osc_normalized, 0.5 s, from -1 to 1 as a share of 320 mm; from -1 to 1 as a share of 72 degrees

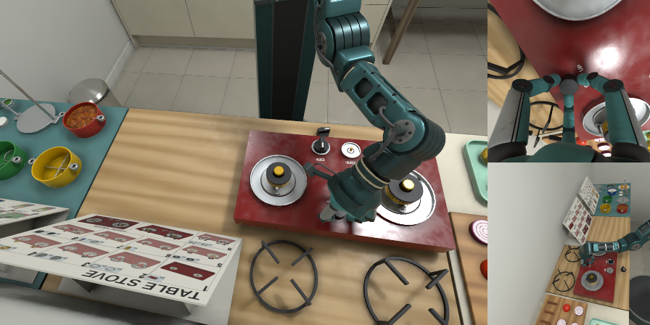R 608 11 79, 0 0 -100, -43 90 0, 32, tips 0 -24 152, 21 12 152, -21 12 152. Base. Camera 788 -173 654, -50 -4 -87, 7 99 -8

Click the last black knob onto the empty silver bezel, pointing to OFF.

[-0.013, 0.012, 0.047, 0.018, 0.000, -0.035, 0.49, 0.000, -0.004, 0.002, 0.004, 0.002, 0.002, 0.000, 0.001, 0.000, 0.000, 0.000, 0.000]
